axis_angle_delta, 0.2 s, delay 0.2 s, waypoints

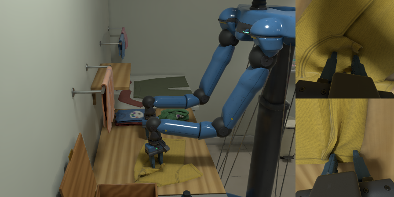R 520 -124 17, -7 1 -100, 99 -11 -7, 37. L 521 145 18, -7 -3 -100, -93 -36 8, 35. Base. Camera 663 1422 901, -7 -92 -38, -100 8 -1

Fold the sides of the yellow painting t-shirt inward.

right position: -1.0 0.1 -0.3; rotation: -0.58 -0.81 -0.04 0.4; gripper: 5.6
left position: -0.9 -0.3 -0.2; rotation: -0.58 -0.80 0.16 0.2; gripper: 5.2
base: 0.1 0.0 0.0
